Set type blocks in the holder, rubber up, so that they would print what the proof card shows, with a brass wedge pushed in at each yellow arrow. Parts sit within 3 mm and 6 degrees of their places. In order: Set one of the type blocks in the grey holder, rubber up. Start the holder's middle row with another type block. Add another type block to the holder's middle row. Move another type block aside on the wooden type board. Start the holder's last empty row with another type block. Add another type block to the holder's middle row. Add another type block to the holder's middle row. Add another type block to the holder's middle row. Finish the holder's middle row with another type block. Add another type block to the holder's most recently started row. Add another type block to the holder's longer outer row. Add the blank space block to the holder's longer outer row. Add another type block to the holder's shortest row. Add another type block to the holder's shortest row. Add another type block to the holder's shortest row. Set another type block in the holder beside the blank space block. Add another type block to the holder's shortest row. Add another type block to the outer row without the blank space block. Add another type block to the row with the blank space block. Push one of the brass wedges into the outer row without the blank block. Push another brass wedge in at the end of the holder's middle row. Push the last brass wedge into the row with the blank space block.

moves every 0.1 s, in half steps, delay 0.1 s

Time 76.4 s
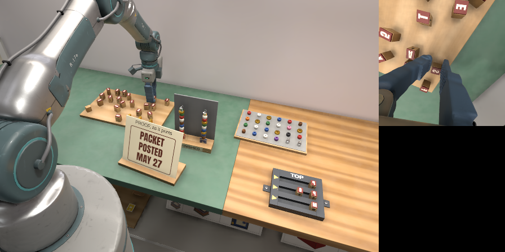C541 R466666491500600500510501599023e450545416

hold
hold
R500496498502500500492
hold
hold
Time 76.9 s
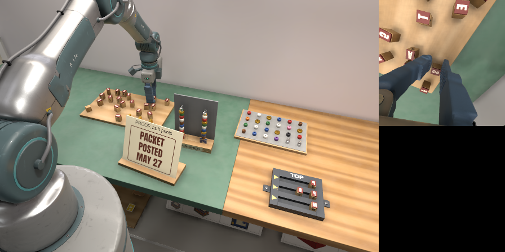C541 R466666491500600500510500599023e450545416

hold
hold
hold
R498480498
R500460498
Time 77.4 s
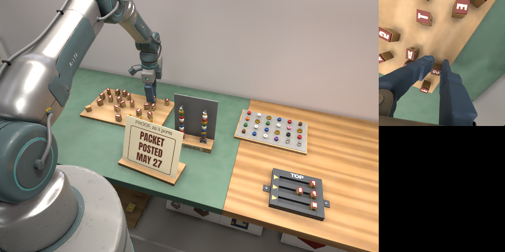C541 R466666491500600500510500599019e450544416

R504442498
R514440497
R542438496500502500500
R572440493
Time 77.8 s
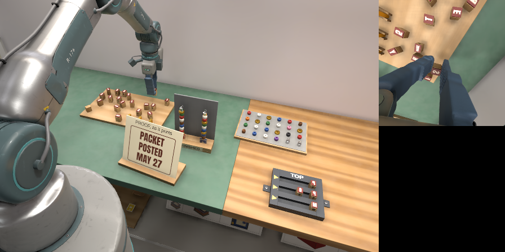C541 R468657491500600501510499599019e450538413

R601446484500504500500
R616452475502504500500
R623458468504504498500
R622466461504504498500
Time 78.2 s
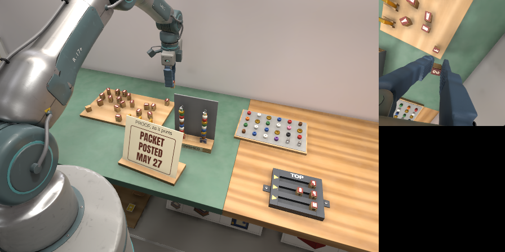C541 R490645487500600502513498599019e459534408

R619472454502504498500
R618476449502504498500
R617480441504504497500
R613484432504506499500
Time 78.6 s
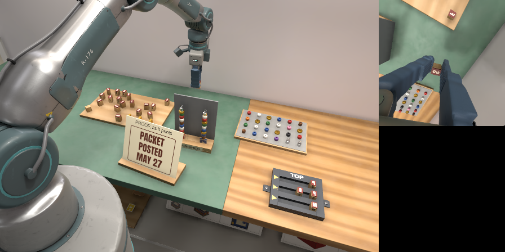C541 R516639478501600504516496599019e472532402

R608488426504506499500
R604492421504506497500
R600496415504506497500
R594498407502506498500
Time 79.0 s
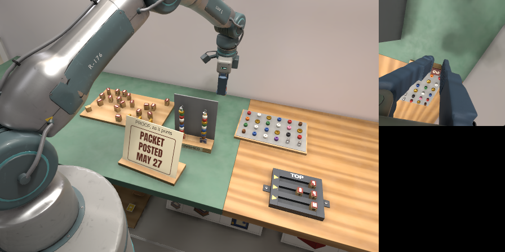C541 R539638462501600507520493598019e483530393

R588502402502506498500
R582506396503506497500
R576508393503506497500
R570508389504506499500
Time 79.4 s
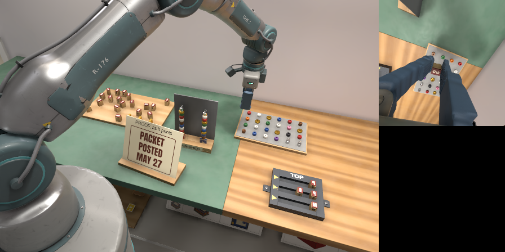C541 R558639442502600509524491597019e493528382

R562510384502506500500
R556514380501506498500
R548518379501504498500
R542520376501504498500
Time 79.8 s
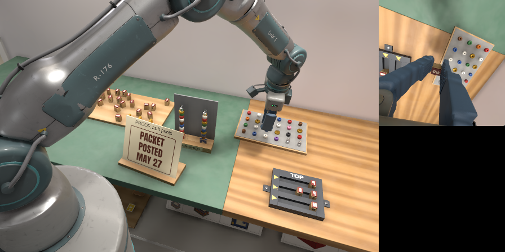C541 R570642421503599511527489595019e501525370

R534522374502504499500
R529524373502504499500
R522530378501504498500
R513534387
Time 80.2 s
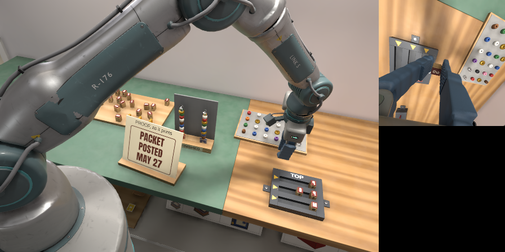C541 R578647395504599513530486595019e507523356

R503538411500502500500
R499540437500502500500
R498536469
R498526488
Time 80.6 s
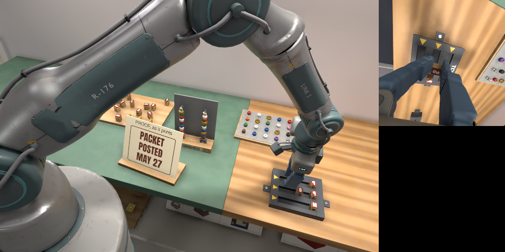C541 R580657375505599514531485594019e511525347

R497512499
hold
hold
hold
hold
